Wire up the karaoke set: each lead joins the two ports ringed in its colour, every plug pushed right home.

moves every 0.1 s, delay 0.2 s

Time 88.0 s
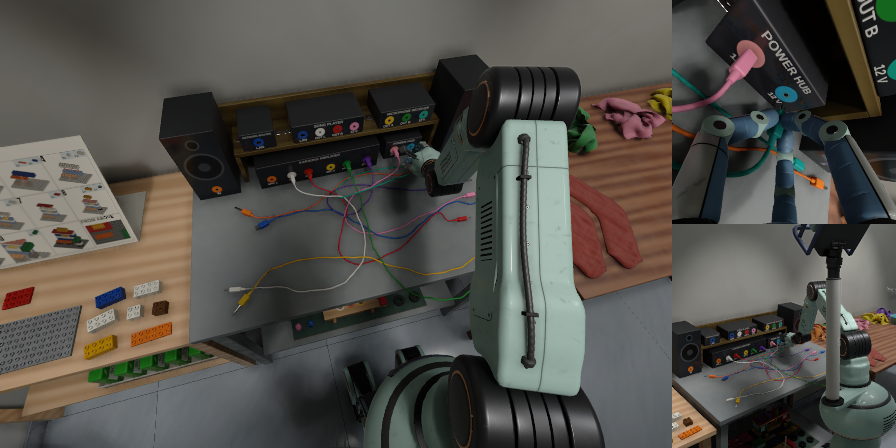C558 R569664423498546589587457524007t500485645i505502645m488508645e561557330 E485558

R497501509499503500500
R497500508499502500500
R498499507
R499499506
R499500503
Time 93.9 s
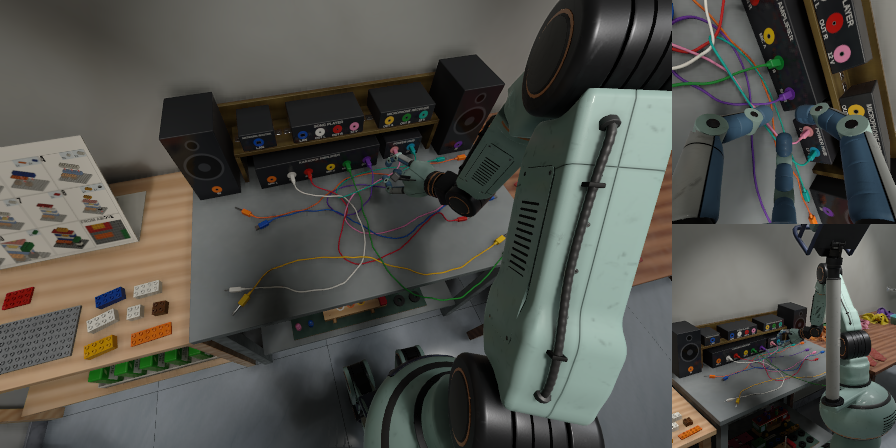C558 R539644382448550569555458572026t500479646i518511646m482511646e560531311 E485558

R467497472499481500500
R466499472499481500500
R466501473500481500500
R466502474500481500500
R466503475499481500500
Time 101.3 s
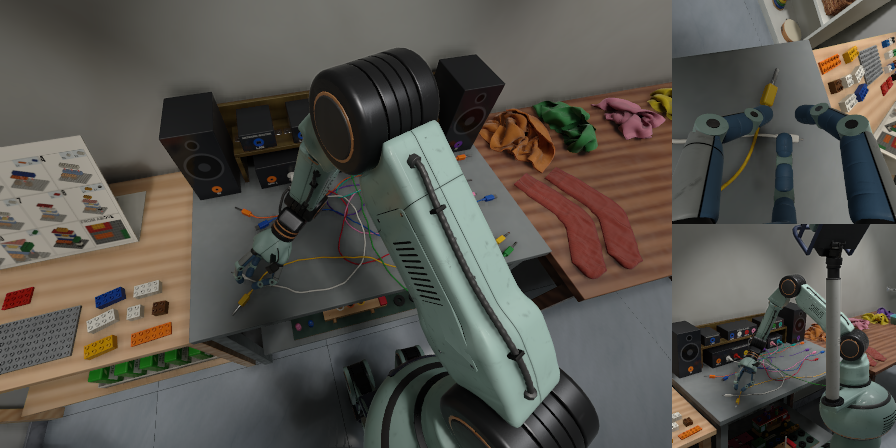C558 R449663312440564452424471557027t500479646i518511646m481511646e511545310 E485558

R509501501499496507500
R506501500500497505500
R503500500
hold
hold
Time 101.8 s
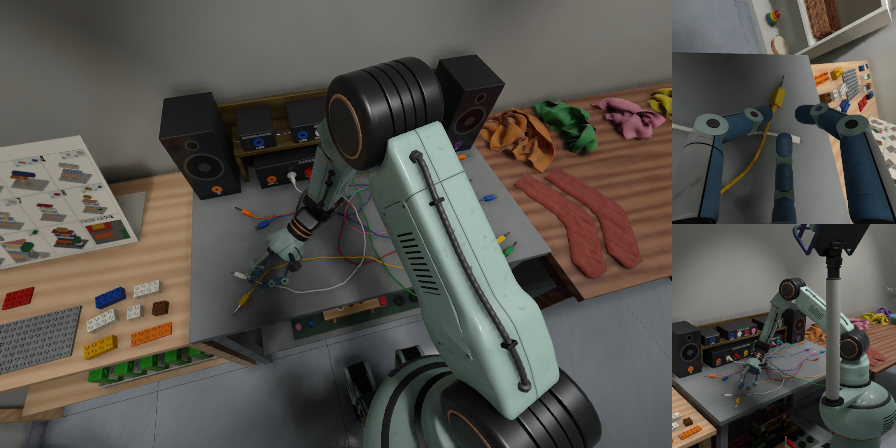C558 R454663312436555446424460551027t500479646i518511646m482511646e514549316 E485558

R494500495501500498500
R488501490502499497500
R483502486504499495500
R481504484505500494500
R484509486504500495500
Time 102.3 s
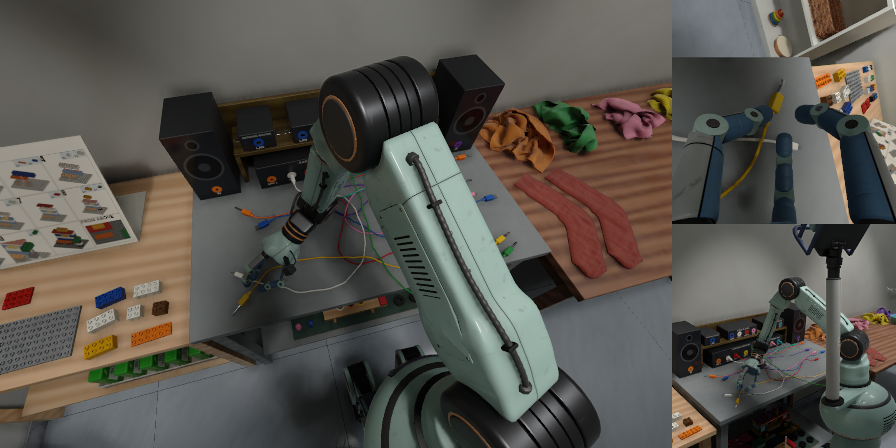C558 R451663309438558447422462549027t500479646i518511646m482511646e512548314 E485558

R488515490502500497500
R494516495501500499500
R498514499
R500511500
R500507500
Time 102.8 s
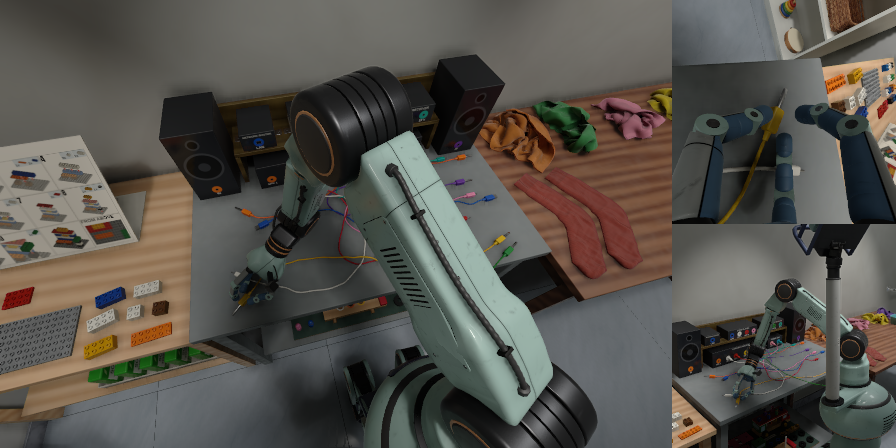C558 R444670304442564450420464547027t500479646i518511646m482511646e505549310 E485558

R500503500
hold
hold
R500503500t500504500i496498500m503497500
R500505500
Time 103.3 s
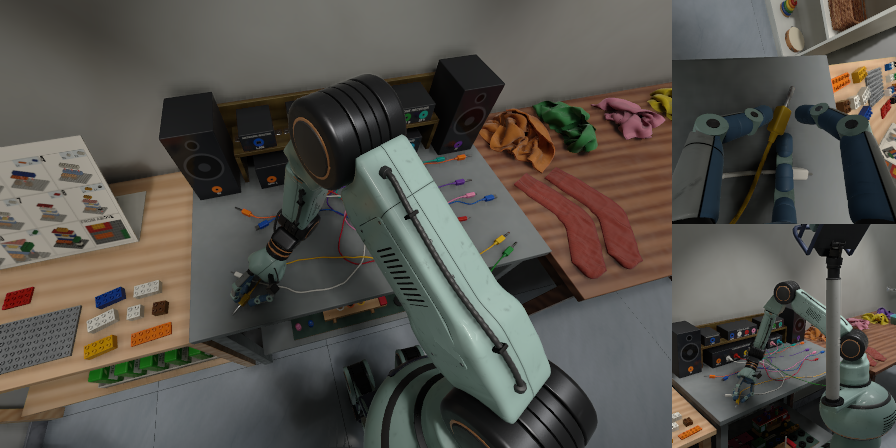C558 R444672304442564450420464548026t500479646i518511646m482511646e504552312 E485558

R500505500t500504500i496498500
Rt500503501i496497500m502497501
Rt500497501i496497500m498499501
Ri496497500
Ri495498500
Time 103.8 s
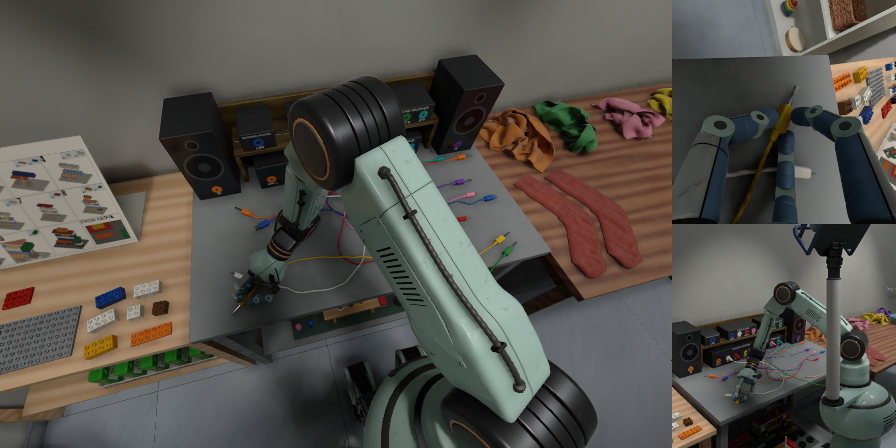C558 R444673304442564450420464548016t500485646i514508647m486511647e504553312 E485558

Ri495498500m497499500
Ri495498500
Rt500498501i498499499m499498500
R500501500t500501500i494497496m504495498
R501495501500501500500t500503499i492495495m506494497
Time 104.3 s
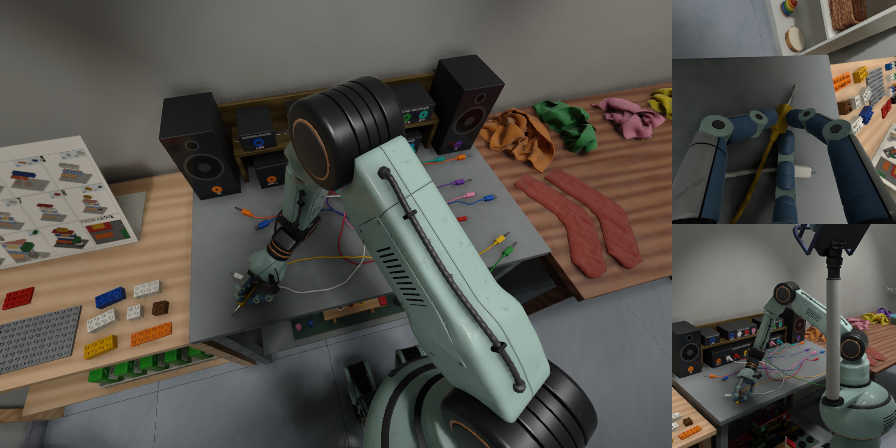C558 R444673304442564450420464548013t500484645i509505648m486511646e504553312 E485558

R503487504500504500500t500504499i492495495m507494497
R507481508500508500500
R511480512500513501500t500504499i496498498m505496498
R515483515500516501500
R518485518499518501500
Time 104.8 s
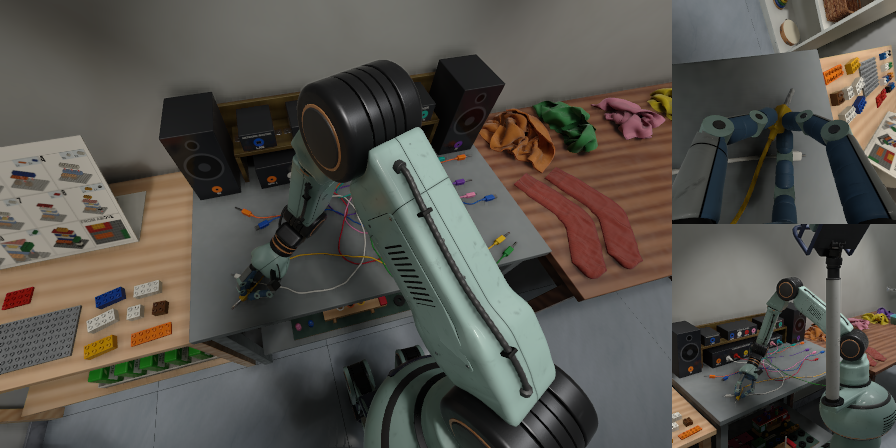C558 R446667307437564456425464555009t500484646i506503645m487508646e507548311 E485558

R519487520499518501500
R519489520500518501500
R520491520500519501500
R521493520500519502500
R521495520500518502500
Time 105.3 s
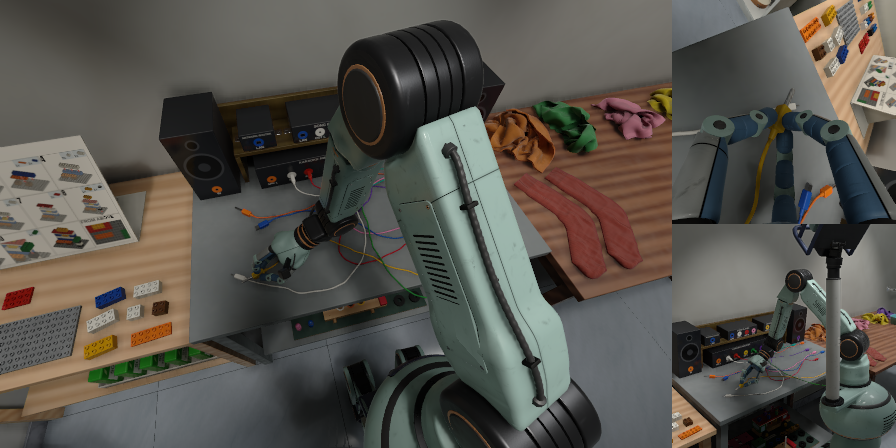C558 R456659318424562479448463577009t500484646i506503645m487508646e518538309 E485558

R521495521500518501500
R522496520500519501500
R522497519501519501500
R522497519501518501500
R522497520500519501500
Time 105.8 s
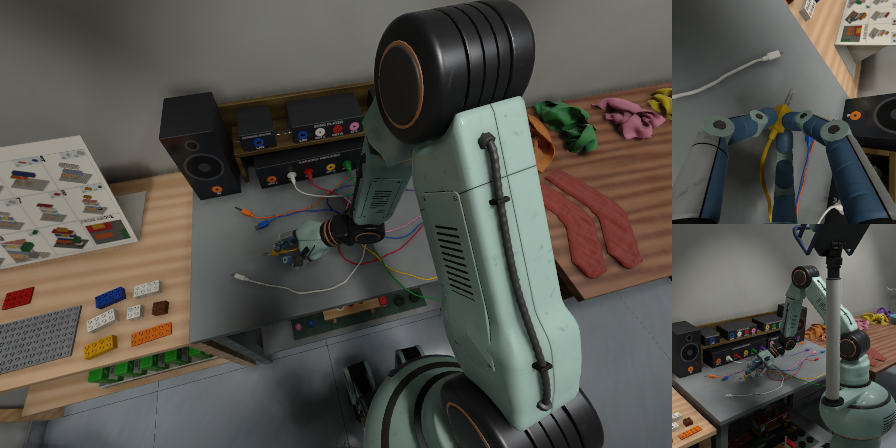C558 R468656330420560507480462590009t500484646i506503645m487508646e526534310 E485558

R522498519501519501500
R522499519501519501500
R522500519501518500500t500504498i495497497m506496497
R522501521501518500500i496498497m505496497
R521502521501519501500
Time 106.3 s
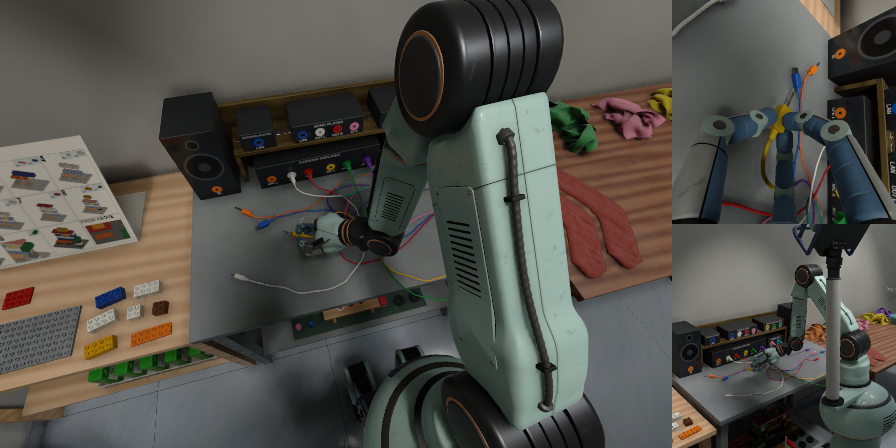C558 R481655341426558535513461591009t500484646i506503645m487508646e530533310 E485558

R519502522501519501500
R517503523501519500500t500505498m506496497
R515504524502519500500t500506497i495497497m507495496
R514504526502519500500i494497497
R512505527501519501500
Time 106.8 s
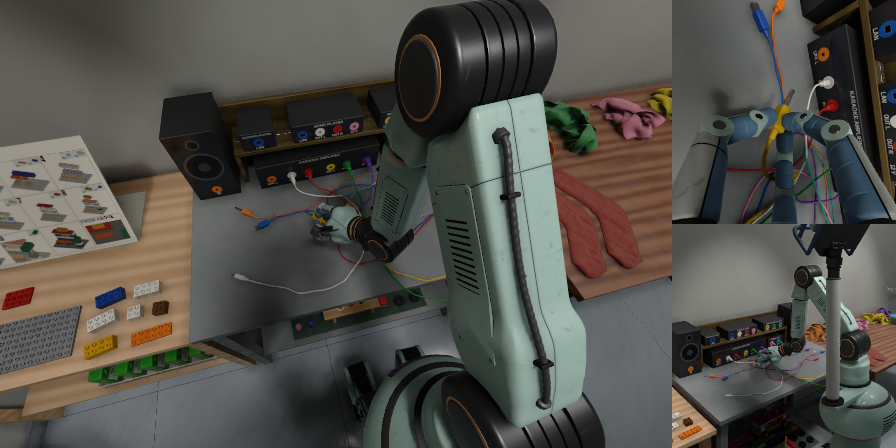C558 R492656354443556560544460580009t500484646i505503645m487508646e531534311 E485558

R510505527501519501500i494496496m508495496
R508505528502519500500
R507506528502519499500
R505507528501519499500
R504506528501518500500
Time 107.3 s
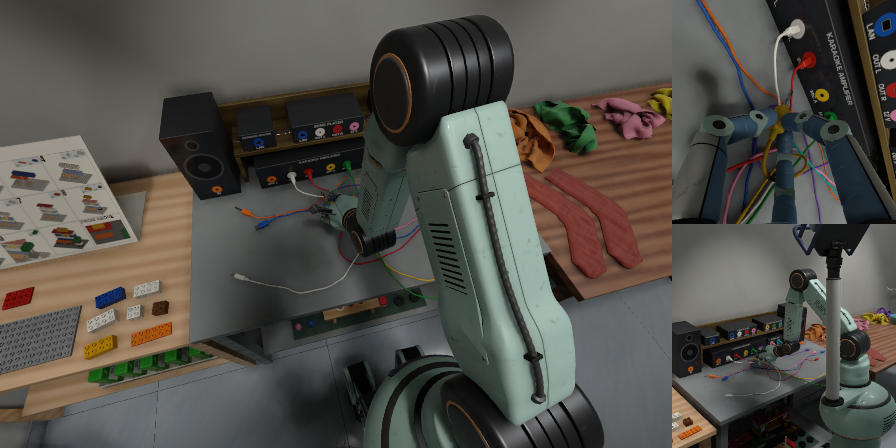C558 R499659370467554578570459558008t500484646i505503644m488508645e525539313 E485558

R503506528502517500500
R502507530502513500500
R500508530501508500500
R499507526
R498505519t500505498i495498497m506496497
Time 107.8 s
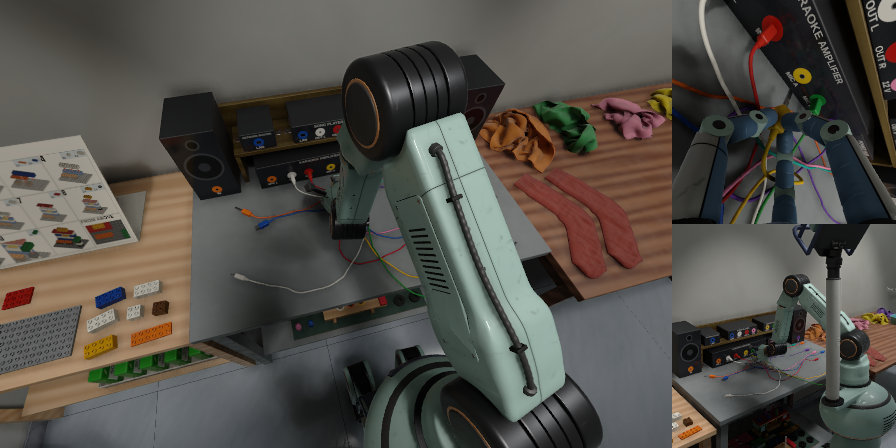C558 R501662386491552585584458535008t500484646i505503644m488508645e519545315 E485558

R499503510t500504498i496498498m505496498
Ri497498498m504496498
hold
hold
hold
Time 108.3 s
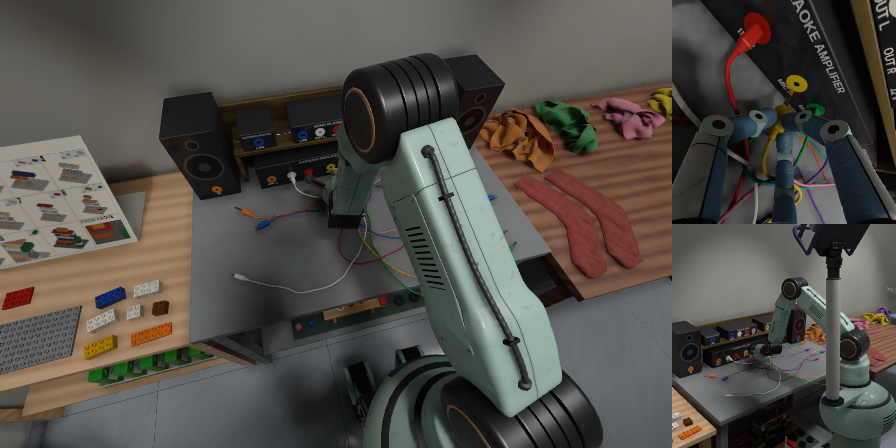C558 R501664393492551585584458533009t500484646i505503645m487508646e518549318 E485558

R500499501500501500500
R500499503500502500500
R499499505500502500500
R499500506500502500500
R499500507
R498500506500501500500
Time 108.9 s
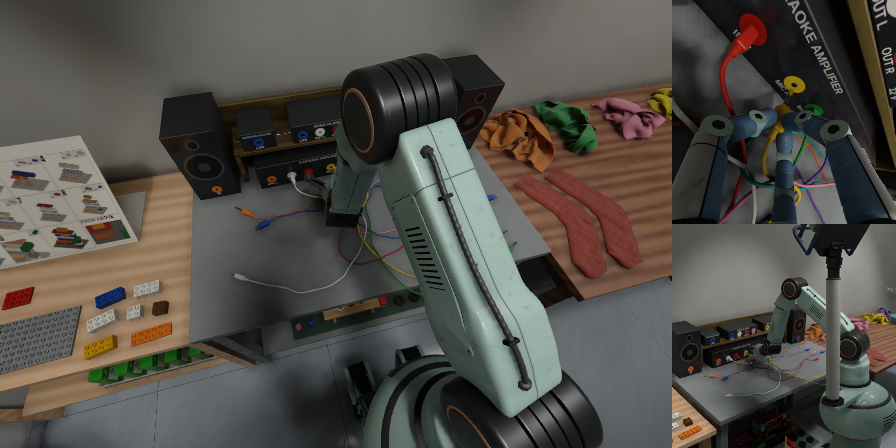C558 R501664395494551586585458531009t500484646i505503644m487508646e518549318 E485558

R498501505
R499500504
R500500503
hold
R500500500
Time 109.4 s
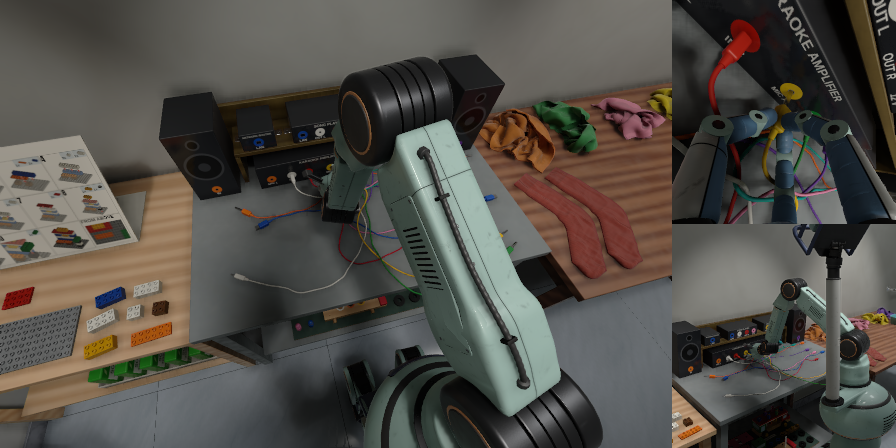C558 R500664398495551586585458530009t500484646i505503645m487508646e518550318 E485558

hold
Rt500506498i495497498m507496497
R499500502t500510496i490495494m511493494
R499500505t500511495i488494492m513492492
R498500507t500511495i488493492m514491492
R498500508
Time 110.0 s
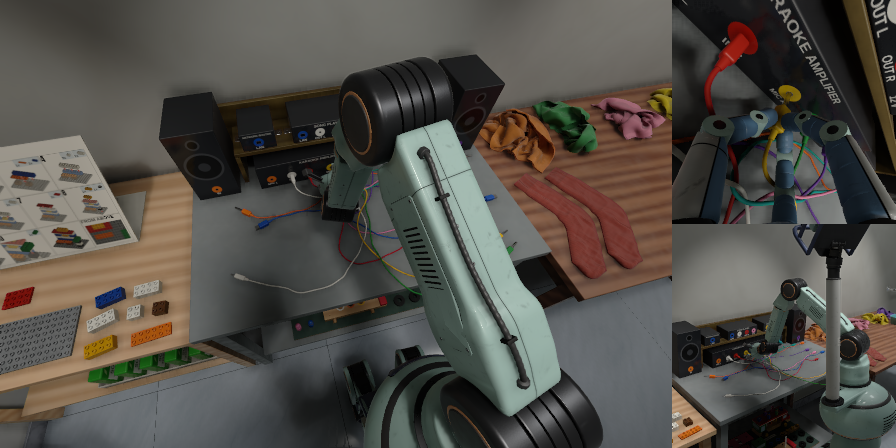C558 R500664399495551586585458530008t500484646i504503645m488508646e518551319 E485558

R498500509t500512495i488493492
R498500509t500513494i486492490m517490490
R498500509t500515492i484490488m519488488
R497501509t500515492i484490487m520488487
R497501509
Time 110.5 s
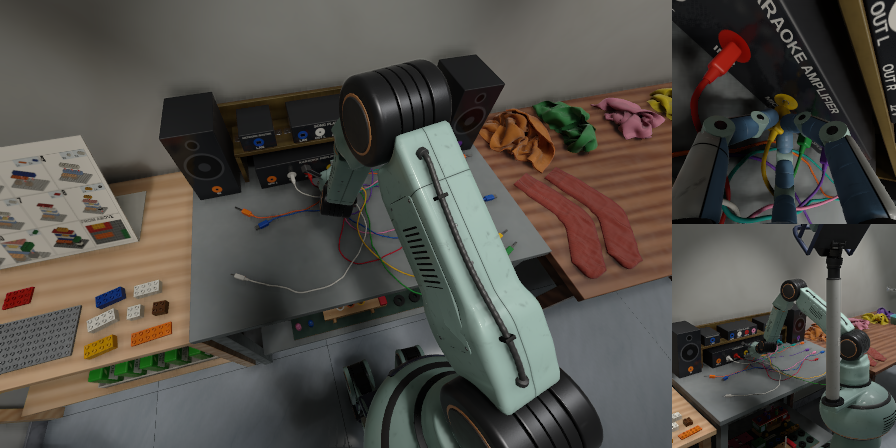C558 R499664402495552586585458530007t500485646i503503644m487508646e518552320 E485558

R498501509
R498500508
R498500507
hold
hold
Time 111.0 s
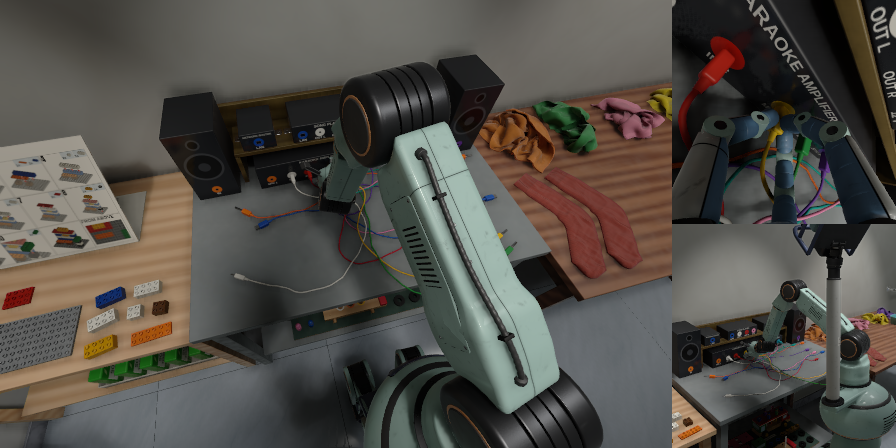C558 R498664405495552586585458530006t500485645i503502644m487508646e518553320 E485558

R499500502t500508497i492495495m511494495
R500500499t500501500i499500500m501500500
R500499499t500498500i502501500m498501500
R500499499t500496500i503502500m496501500
R501500498i503502499m497501499
R501500497
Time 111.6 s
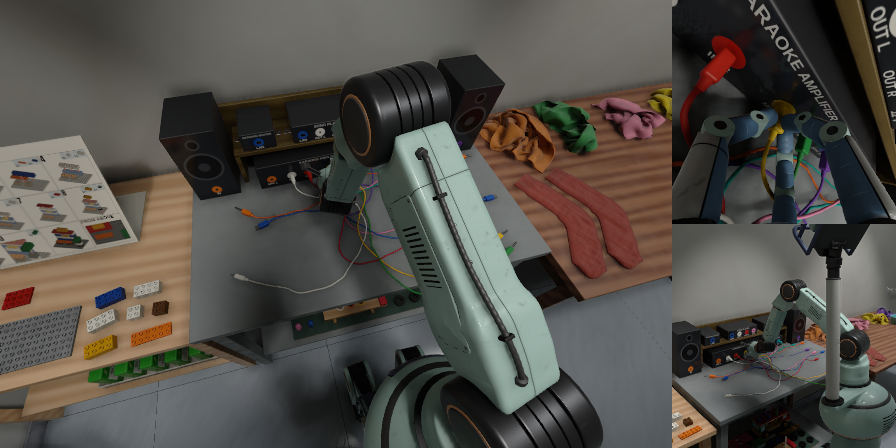C558 R498664404495551586585458530009t500484646i504503644m486509647e518552320 E485558

Rt500501500i508504501
Rt500500501i509505502m499500500
Ri509504503m499500501
Rt500498500i506503502
R500499499
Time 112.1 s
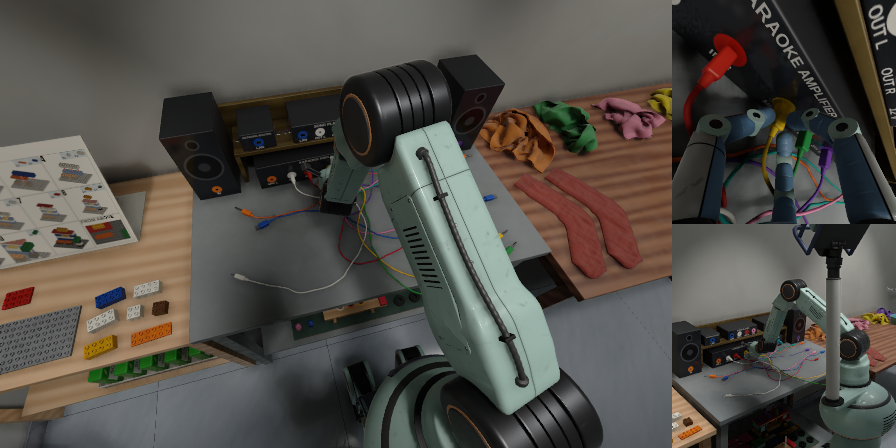C558 R499664403495551586586458530018t500482646i511507644m483510646e518552320 E485558

R501495494t500499500
R504490489500501500500i501500500
R509484483500504500500i501500500
R513482478499508500500
R519482477499513500500
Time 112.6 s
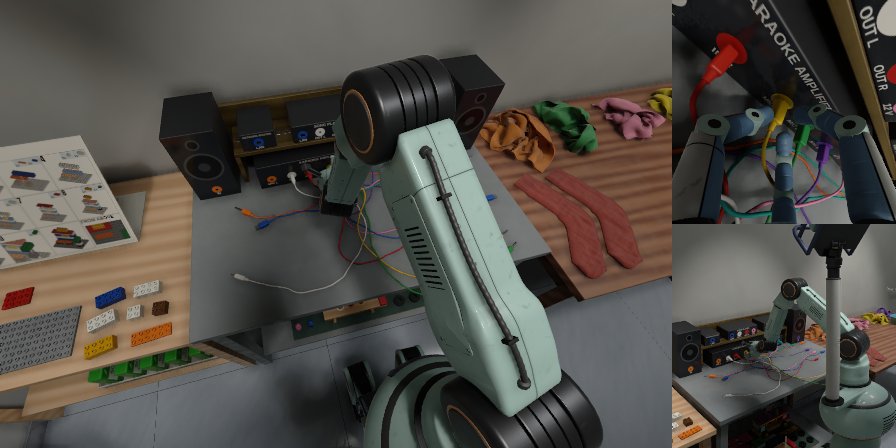C558 R499661401496551586586458530024t500480647i517510646m482510647e518549318 E485558

R524483477500517500500t500501500i499500500m501500500
R528486477500519500500t500505498i494497498m506497498
R531489479500519499500t500501500i499500500m501500500
R533491481500519499500
R533494482499519500500i502501501m498501501
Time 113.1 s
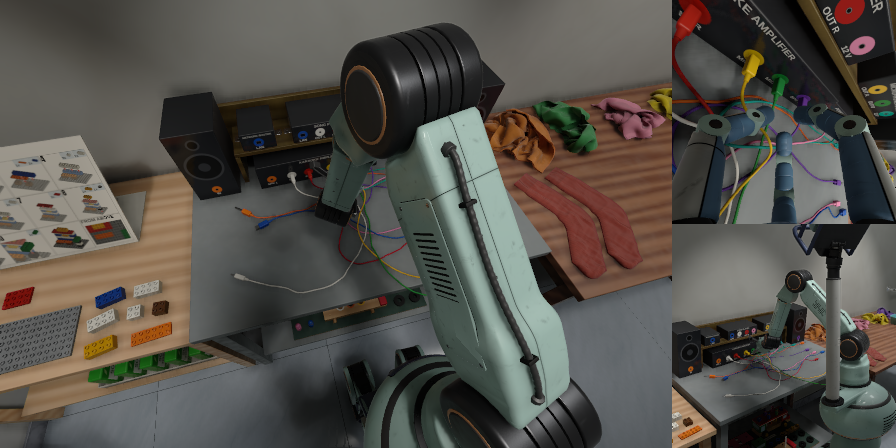C558 R511652388516552584591459508022t500481646i516509646m484510646e518539310 E485558

R534496483499519500500
R536499483500519500500
R536501485500519500500
R536503486500519500500
R536505487500519500500
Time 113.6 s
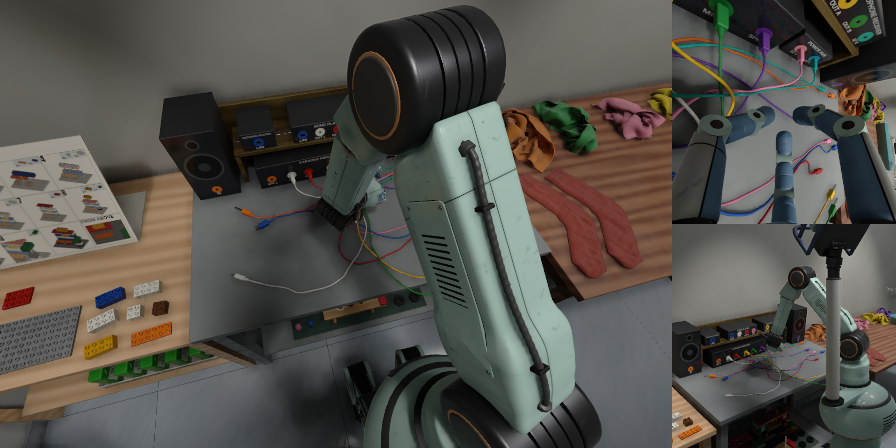C558 R531649378543553573588459477022t500481647i516510646m484510647e520535307 E485558

R536506487500519500500
R536508488499519500500
R536510490499518500500
R536512491500518500500
R535512492500518500500
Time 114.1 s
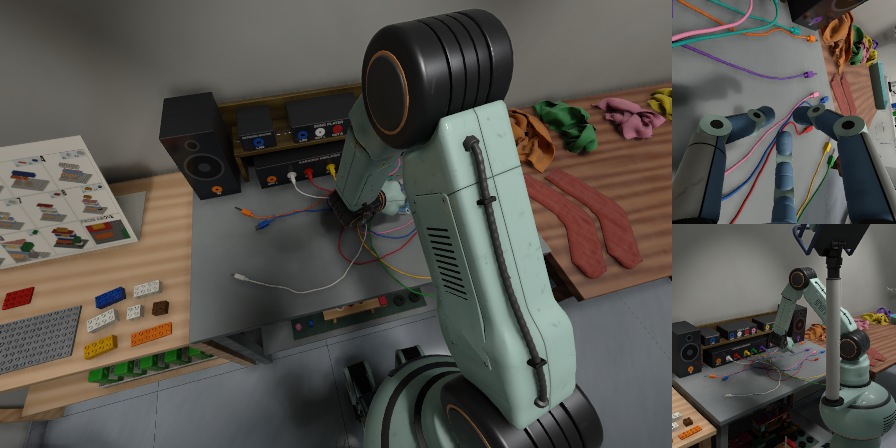C558 R551652370566554553575460448022t500481647i516509646m484510647e524537311 E485558

R536513492500519500500
R534513494500518500500
R531512495500516500500
R527510496500513500500
R522508496500511500500
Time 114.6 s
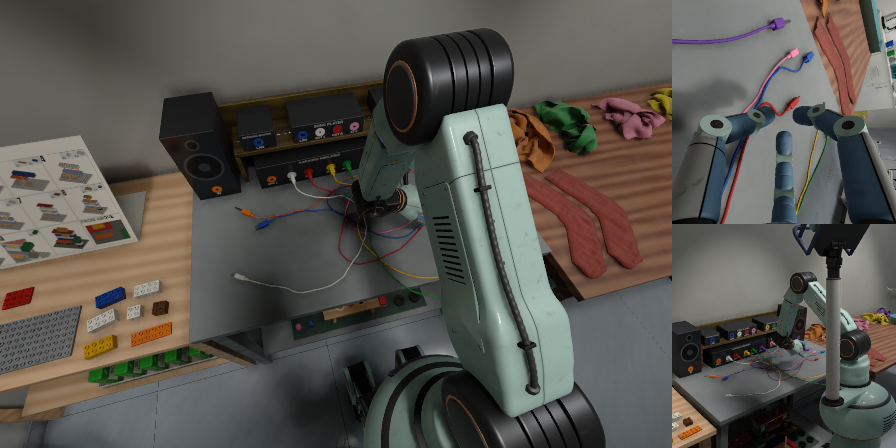C558 R572659365579554528553460425022t500481647i516509646m484510647e530544319 E485558

R517505498501508500500
R509503499500504500500
hold
R500500500500500500500
hold
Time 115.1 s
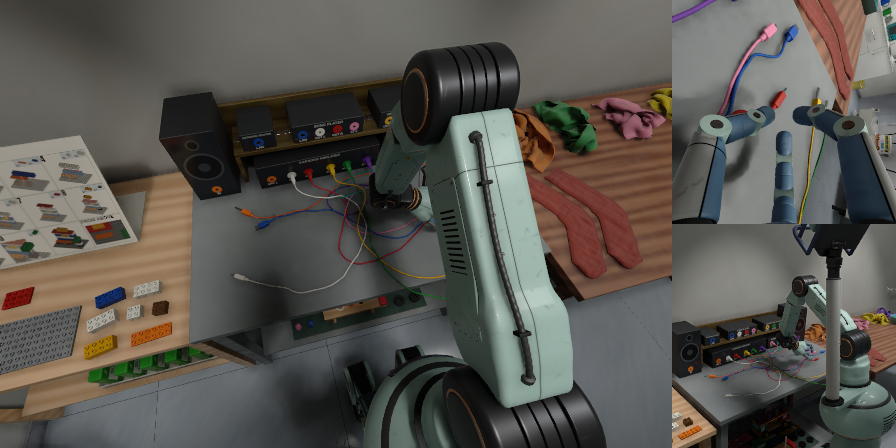C558 R582663363583554513539460417022t500481647i516509646m484510647e536549324 E485558

R501500500
R506500501500499500500
R513500502500498500500
R521502502500496500500
R524505503500495501500
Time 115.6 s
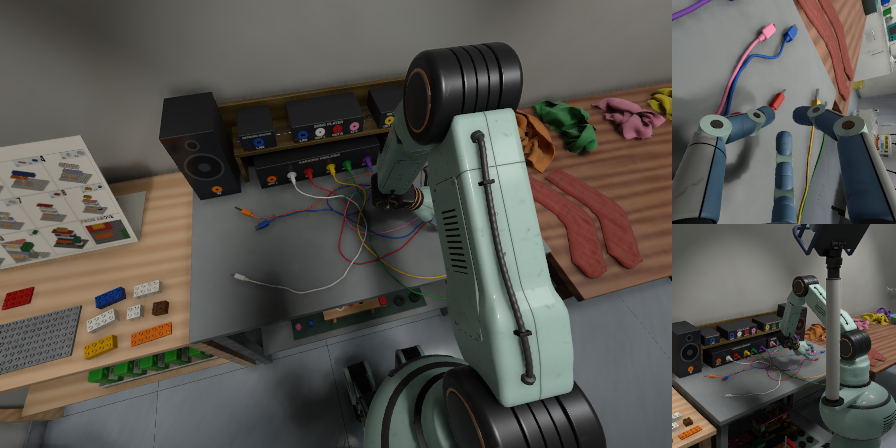C558 R585663363583554514540460417022t500481647i516509646m484510647e537548324 E485558

R520510503
R513515501500498500500
R508516501
R503514500
R501510500
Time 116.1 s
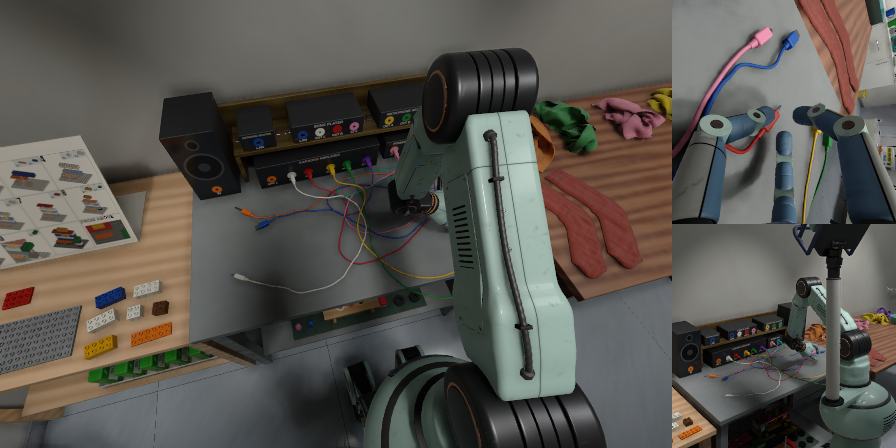C558 R594668365582555518545460420022t500481647i516509646m484510647e543551326 E485558

R500507500
hold
hold
hold
R500503500t500504500i496498500m504497500
R500504500
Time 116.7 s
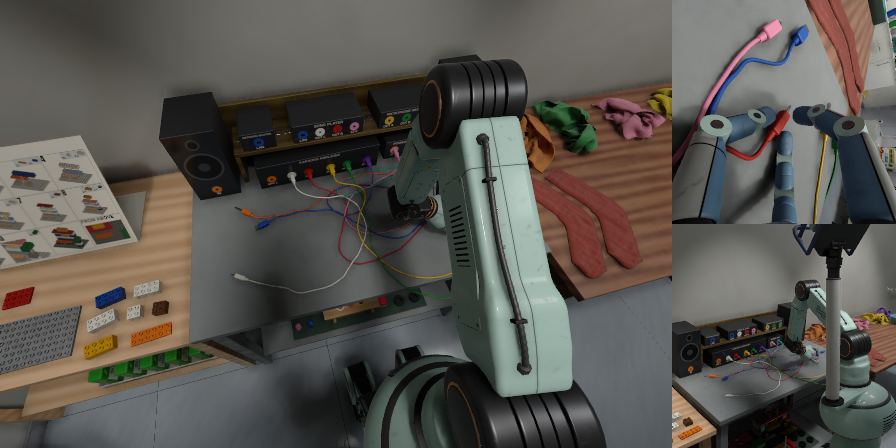C558 R595672365582555519545460420021t500482646i516509646m484510647e543555328 E485558

R500504499t500504500i496497500
Rt500503501i496497500
Rt500498501i496497500m499499500
Ri496497500
Ri495497500
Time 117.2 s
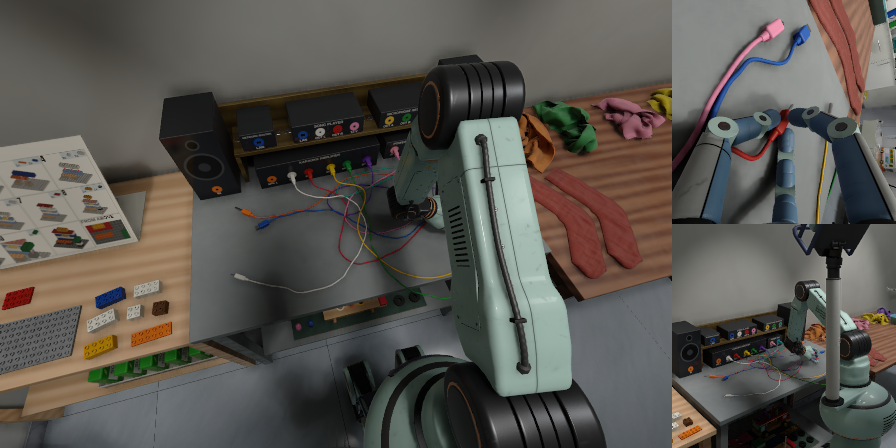C558 R595673365582554519545461420011t500488646i511506647m488510647e543556329 E485558

Ri495498500
Ri495498500
Rt500502499i497498497m503496498
R500501499t500505498i494496495m507493496
R498493500500499500500t500506497i492496494m509492495
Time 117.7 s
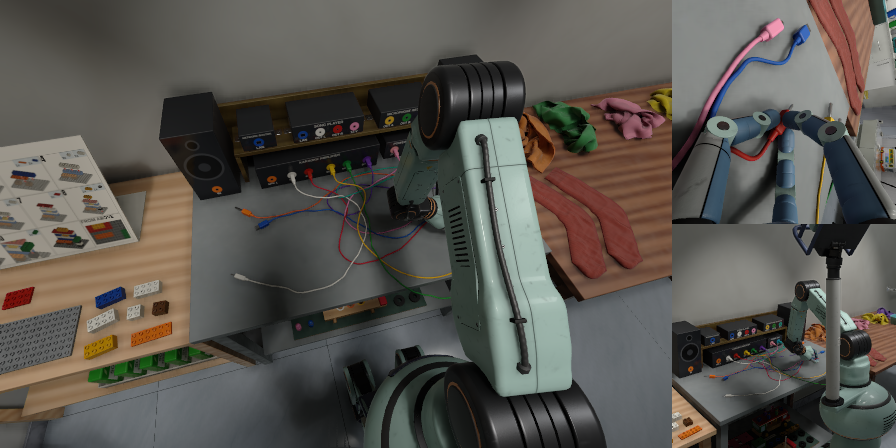C558 R595673365582554519545461420007t500487646i506503647m488510646e543556329 E485558

R495484500500497500500i493496495
R489476501500492500500t500504498i497499498m505495497
R482473501500487499500i498499499
R475472502500484499500
R471473503500482499500
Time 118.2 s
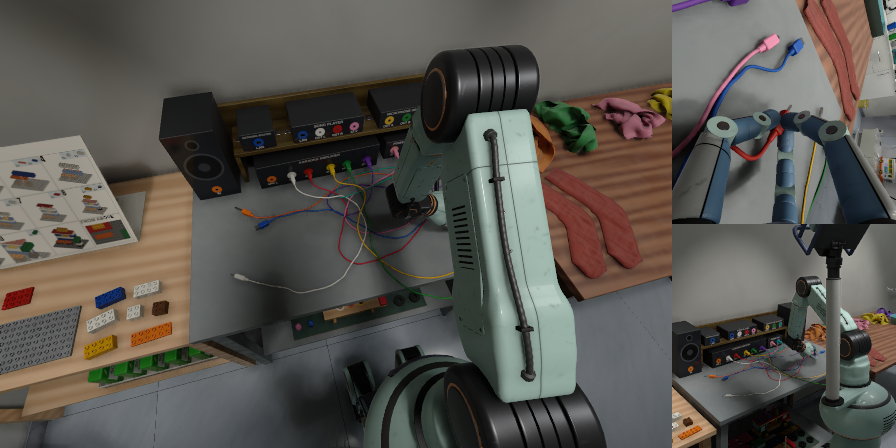C558 R591665365580554526552460424005t500487645i505502645m489508646e542550325 E485558

R469475504500482499500i496498497
R467477505500482499500
R466479506501482499500
R466481507501481499500
R465482508501481499500
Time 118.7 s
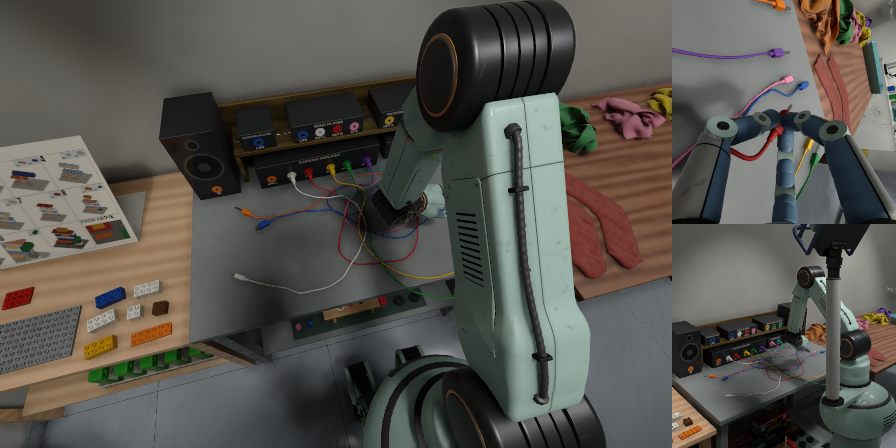C558 R574651368568552552573459445005t500487645i505502645m489508646e536536314 E485558

R465484509501482499500i495498497m506494496
R464485510501482499500t500504499i496498498m505495497
R465486513500481499500
R465488515500481499500
R466490516501482500500t500505498m506495497
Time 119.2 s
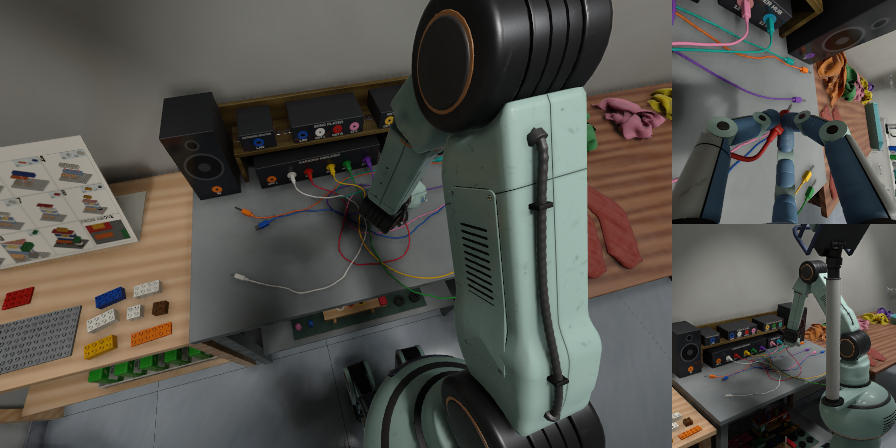C558 R553642373547550573587458473005t500487646i504502645m489508646e533528305 E485558

R466490516501481500500t500506497i495497497m507494496
R465491517501481500500t500507496i494497496
R464492518501481500500t500507497m507493496
R464493519501481500500t500506497
R466495521502481500500
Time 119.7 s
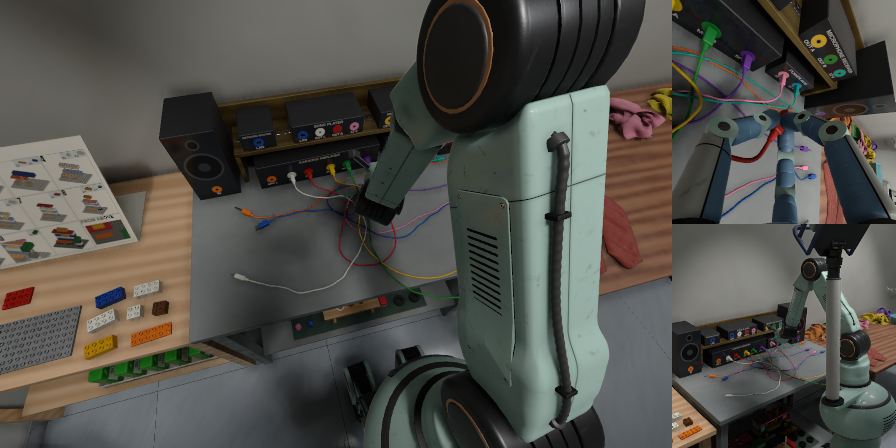C558 R533636383519548585590457504004t500488646i504502645m489509646e532524301 E485558

R468496523502481500500
R470498525501481501500
R472500528501482501500
R476502529501486500500
R480504528500492500500
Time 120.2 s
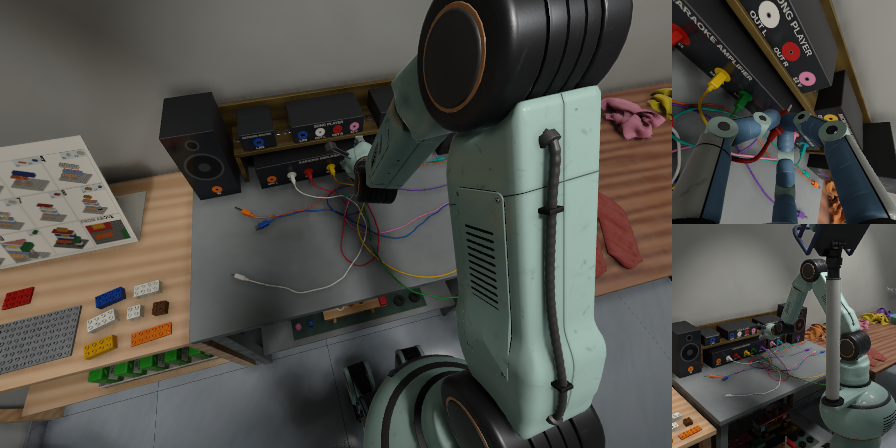C558 R514633395489546588583456534004t500487646i504502644m489508646e533526304 E485558

R486504525500496501500
R492505520
R497503511t500505497i496498498m506494496
Rt500504498i498499499m505495497
hold
